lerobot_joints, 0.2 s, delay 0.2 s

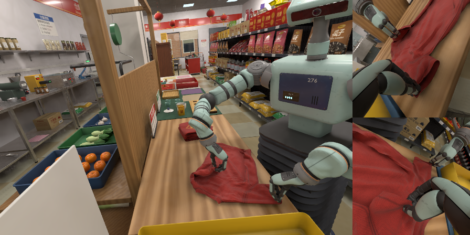R joints 66 32 -54 80 117 -101 -32, 488 -63 881, 10 -21 -97, -43 87 -23, 0, tips 13 35 102, 17 47 104, 3 46 104. L joints 28 52 -38 126 68 -76 32, 391 137 850, 0 1 -100, -64 77 1, 0, tips 10 -38 105, 18 -38 104, 2 -40 107. Torso joints 255. Base. Camera 840 373 1333, -39 -84 -37, -89 45 -10
{"right_j1.pos": 65.9, "right_j2.pos": 32.2, "right_j3.pos": -53.7, "right_j4.pos": 80.2, "right_j5.pos": 117.5, "right_j6.pos": -101.2, "right_j7.pos": -31.5, "right_grip.pos": 0, "right_thumb_x.pos": 13.0, "right_thumb_y.pos": 35.4, "right_thumb_z.pos": 102.2, "right_index_x.pos": 16.7, "right_index_y.pos": 47.1, "right_index_z.pos": 104.4, "right_middle_x.pos": 3.1, "right_middle_y.pos": 45.7, "right_middle_z.pos": 104.1, "left_j1.pos": 27.6, "left_j2.pos": 51.6, "left_j3.pos": -38.3, "left_j4.pos": 126.3, "left_j5.pos": 68.4, "left_j6.pos": -75.9, "left_j7.pos": 32.1, "left_grip.pos": 0, "left_thumb_x.pos": 10.2, "left_thumb_y.pos": -38.2, "left_thumb_z.pos": 104.8, "left_index_x.pos": 17.8, "left_index_y.pos": -38.4, "left_index_z.pos": 104.3, "left_middle_x.pos": 1.5, "left_middle_y.pos": -40.1, "left_middle_z.pos": 106.7, "t1.pos": 254.7, "forward.pos": 0.0, "left.pos": 0.0, "turn_left.pos": 0.0}

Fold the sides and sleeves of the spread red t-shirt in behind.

{"right_j1.pos": 66.9, "right_j2.pos": 31.3, "right_j3.pos": -55.2, "right_j4.pos": 82.1, "right_j5.pos": 115.6, "right_j6.pos": -100.6, "right_j7.pos": -27.9, "right_grip.pos": 0, "right_thumb_x.pos": 14.4, "right_thumb_y.pos": 47.4, "right_thumb_z.pos": 97.2, "right_index_x.pos": 16.6, "right_index_y.pos": 37.2, "right_index_z.pos": 100.3, "right_middle_x.pos": 3.5, "right_middle_y.pos": 41.5, "right_middle_z.pos": 102.2, "left_j1.pos": 27.6, "left_j2.pos": 51.6, "left_j3.pos": -38.3, "left_j4.pos": 126.3, "left_j5.pos": 68.4, "left_j6.pos": -75.8, "left_j7.pos": 32.1, "left_grip.pos": 0, "left_thumb_x.pos": 15.4, "left_thumb_y.pos": -60.7, "left_thumb_z.pos": 95.1, "left_index_x.pos": 15.9, "left_index_y.pos": -26.5, "left_index_z.pos": 99.0, "left_middle_x.pos": 4.7, "left_middle_y.pos": -31.0, "left_middle_z.pos": 101.9, "t1.pos": 254.7, "forward.pos": 0.0, "left.pos": 0.2, "turn_left.pos": 0.0}
